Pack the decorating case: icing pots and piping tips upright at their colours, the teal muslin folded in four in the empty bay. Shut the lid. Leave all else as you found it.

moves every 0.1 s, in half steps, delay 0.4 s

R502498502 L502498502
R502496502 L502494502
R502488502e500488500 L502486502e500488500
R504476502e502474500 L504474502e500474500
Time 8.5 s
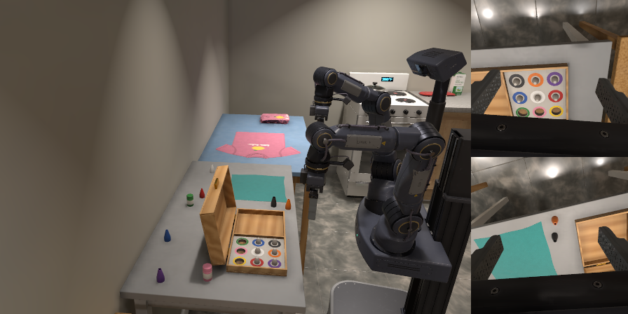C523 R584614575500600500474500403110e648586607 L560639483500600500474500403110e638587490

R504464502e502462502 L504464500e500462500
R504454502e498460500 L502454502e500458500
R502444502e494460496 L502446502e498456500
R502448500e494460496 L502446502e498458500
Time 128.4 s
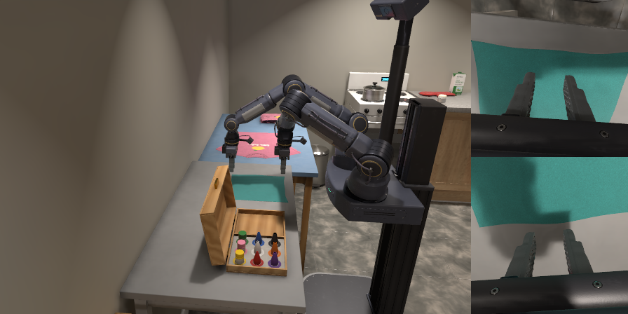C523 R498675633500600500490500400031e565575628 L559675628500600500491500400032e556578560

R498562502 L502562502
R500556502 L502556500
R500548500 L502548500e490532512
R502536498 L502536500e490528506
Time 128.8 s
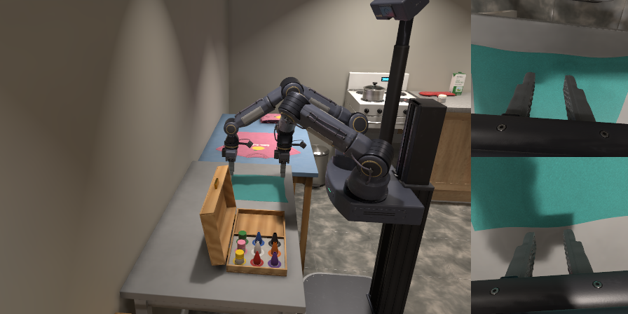C523 R498682634500600500490500400031e563578628 L559682628500600500491500400032e556580562

R502526498 L502526498
R502518498 L502518498
R502514500 L502514500
L502510500
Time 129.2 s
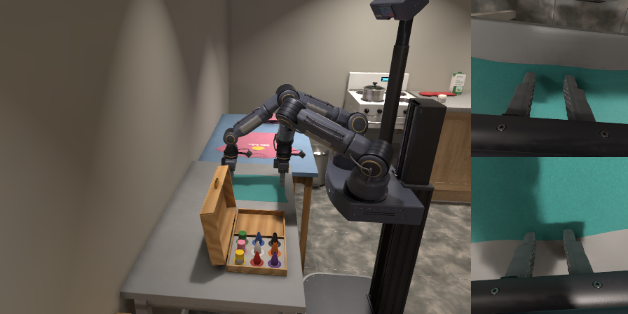C523 R497693634500600500490500400031e559585629 L559693628500600500491500400032e554587566

R504508500500498500500 L502510498500500500497
hold
hold
L502510498500500500508
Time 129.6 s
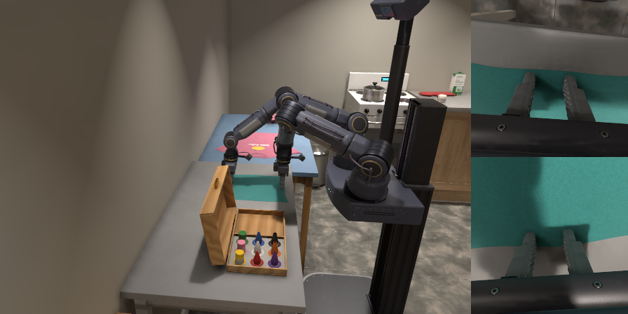C523 R497696634500600500490500400031e558588629 L559696628500600500491500400032e553589567

hold
hold
R504510500500500498500
R504512500500500498490 L504510498500498500490
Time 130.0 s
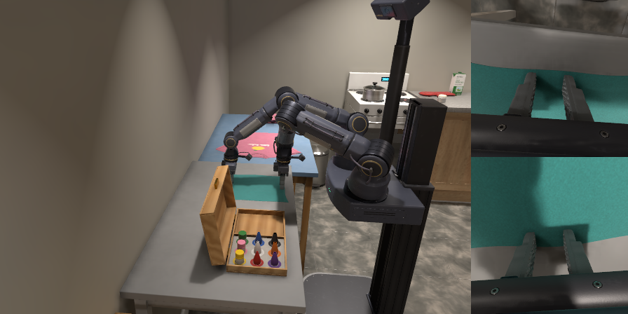C523 R497696634499600500491500400031e558588629 L559696628500600500491500400030e553590567

R506512500500500498490 L504510498500498500490
R506512500500500498490 L504510498500500500490
hold
R504512502500500498490 L502510496500500500490
R504512502500500498490 L502510496500500500490
R504512502500500500494 L502510496500500500490
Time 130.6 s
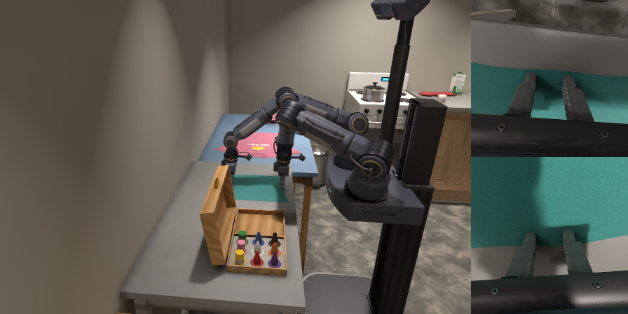C523 R497696634500600500491500400024e558588629 L559696628500600500491500400027e553589567

R504512502500500500494
R506512500
L504510498500500500494
L504510498498500500494
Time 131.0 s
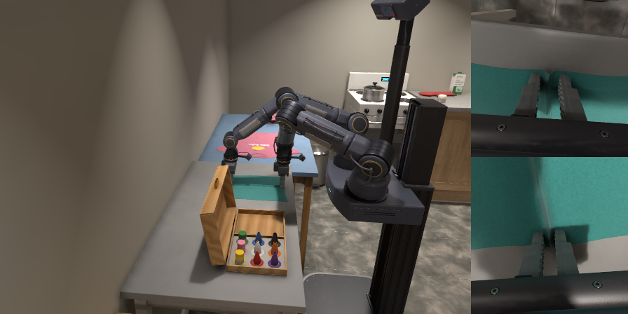C523 R497696634500600500491500400006e558589629 L559696628500600500491500400020e553589567

hold
hold
hold
hold
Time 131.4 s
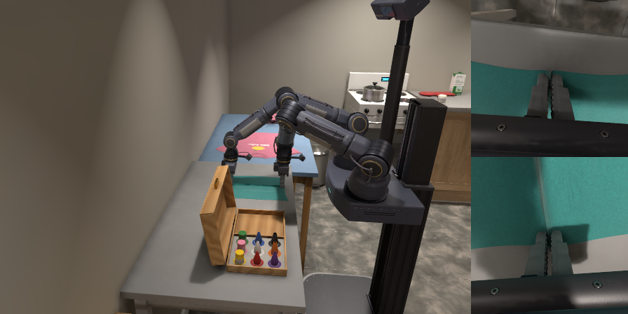C523 R497696634500600500491500400004e558588629 L559696628500600500491500400003e553589567

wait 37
R506482504 L504480498
R506452508 L504450504
R505420522500500500495 L505422522
R507410538 L509412536500502500500e514470500
R507414556500502500500 L507416552
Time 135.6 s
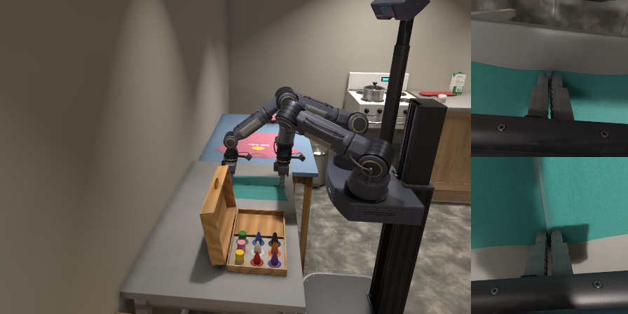C523 R497696634500600500491500400004e558588629 L559696628499600500491500400003e553589567

R508420570 L508420566
R510422576 L510422574500502500500
R510428574500502500500 L510428570
R508430566 L508432562
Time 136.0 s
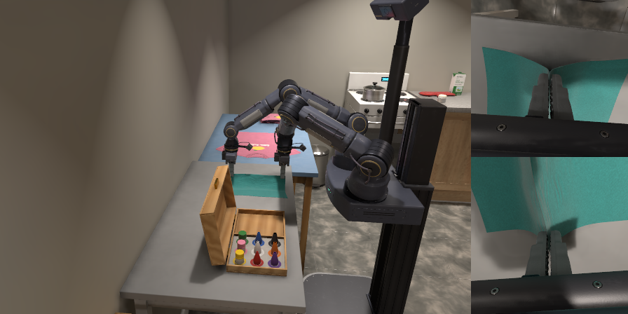C523 R498683638500600500491500400003e562579632 L560683632500600500491500400002e556583566

R507446548 L507446546
R502488500 L502488498e496502496
R497528454 L497528452
R494552424 L492550426
